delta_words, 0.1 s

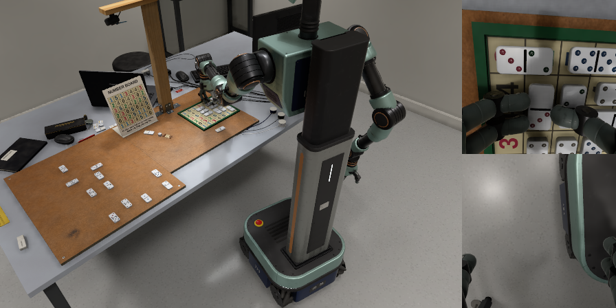R 548 1347 1341, 0 100 0, -92 0 -40, 126, tips 0 -75 146, 12 74 147, -12 74 147. L -143 1029 1647, 5 100 -6, 68 -8 -72, 18, tips 0 19 130, 12 -16 130, -12 -16 130. Base. Camera 1793, -2 64 77, 100 3 0

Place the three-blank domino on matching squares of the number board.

R right 0 L up 4 open 7t500504500i500496500m500496500 B500500500
